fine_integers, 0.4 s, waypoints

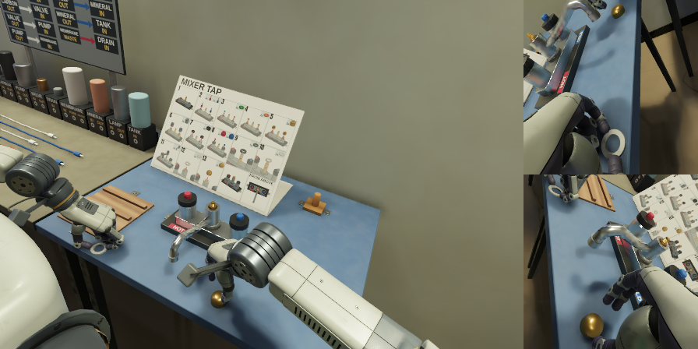R 385 -119 53, 0 1 -100, 63 78 1, 41, tips 15 19 124, 24 74 125, 6 75 125, -10 41 66, -22 39 60. L 361 199 -3, 0 1 -100, -50 87 0, 18, tips 17 -23 107, 17 -68 108, 6 -44 67, -10 -41 60, -21 -40 55. Base. Camera 38 -308 576, 79 31 -53, 43 -89 12
38474,-11947,5345,-10410,-29610,-114,4086,1486,1855,12432,2354,7423,12528,623,7461,12527,-1003,4071,6566,-2165,3871,5961,36144,19893,-295,-8076,30343,77,1793,1668,-2277,10688,1725,-6786,10757,607,-4354,6738,-1023,-4113,6011,-2136,-4014,5461,0,0,0

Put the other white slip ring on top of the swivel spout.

38520,-11882,5020,-10579,-29569,-92,4023,1471,1863,12434,2356,7413,12529,632,7520,12534,-1007,4077,6571,-2140,3867,5966,36172,19930,-353,-8078,30355,-52,327,1657,-2486,10561,1730,-6303,10674,605,-4355,6728,-950,-4047,6045,-2135,-3940,5548,1,-13,-9
